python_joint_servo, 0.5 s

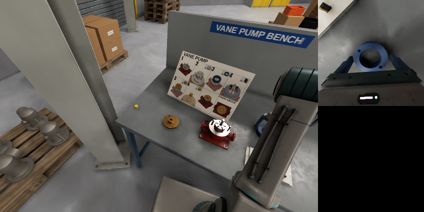R joints 10 43 -24 92 21 50 -3, 559 -251 882, -1 0 -100, 64 77 0, 109. Torso joints 505. Base. Camera -1 176 1515, 64 22 -74, 32 -95 0
arm.servo_j([0.183, 0.757, -0.415, 1.604, 0.371, 0.867, -0.051])
arm.gripper.move(0.109)
torso.move(0.505)
base.move(0.000, 0.000, 0.000)

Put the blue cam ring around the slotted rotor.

arm.servo_j([0.181, 0.744, -0.417, 1.604, 0.363, 0.878, -0.054])
arm.gripper.move(0.081)
